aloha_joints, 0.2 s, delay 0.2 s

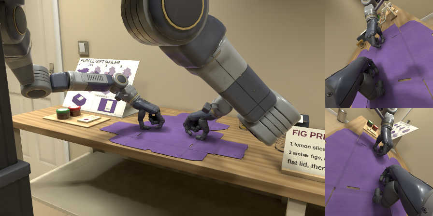R joints 33 53 -70 59 90 -58 -64, 579 -91 2, 6 16 -98, 33 93 17, 10, tips 18 29 106, 18 65 107, 6 43 74, -10 40 66, -22 39 59. L joints 34 56 -77 60 95 -54 -62, 579 86 2, 6 -16 -98, -34 92 -17, 10, tips 18 -29 106, 18 -65 108, 6 -43 74, -10 -40 66, -21 -39 60. Torso joints 635. Base. Camera -258 -387 329, 86 45 -23, 46 -89 2
[0.600, 0.974, -1.345, 1.044, 1.656, -0.942, -1.081, 0.11, 0.018, -0.029, 0.106, 0.018, -0.065, 0.108, 0.006, -0.043, 0.074, -0.010, -0.040, 0.066, -0.021, -0.039, 0.060, 0.583, 0.922, -1.227, 1.030, 1.570, -1.017, -1.114, 0.11, 0.018, 0.029, 0.106, 0.018, 0.065, 0.107, 0.006, 0.043, 0.074, -0.010, 0.040, 0.066, -0.022, 0.039, 0.059, 0.635, 0.000, 0.000, 0.000]

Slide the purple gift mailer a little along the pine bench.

[0.664, 0.937, -1.376, 1.132, 1.611, -0.933, -1.046, 0.11, 0.018, -0.028, 0.107, 0.018, -0.065, 0.108, 0.006, -0.043, 0.074, -0.010, -0.040, 0.066, -0.021, -0.039, 0.060, 0.641, 0.879, -1.256, 1.118, 1.525, -1.011, -1.077, 0.11, 0.017, 0.029, 0.107, 0.018, 0.065, 0.107, 0.006, 0.044, 0.074, -0.010, 0.040, 0.066, -0.021, 0.039, 0.059, 0.635, 0.000, 0.000, 0.000]
